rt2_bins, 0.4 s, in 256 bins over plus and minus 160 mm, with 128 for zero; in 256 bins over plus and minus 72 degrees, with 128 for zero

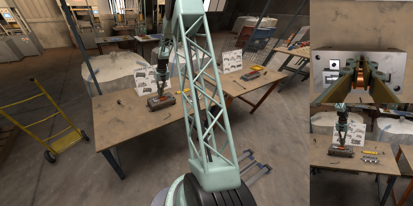R 829 -253 116, 0 0 -100, -11 -99 0, 8. Base. Camera 56 174 775, 67 -32 -67, -43 -90 0

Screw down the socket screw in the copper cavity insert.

0 126 125 128 128 128 92 221 128 128 128
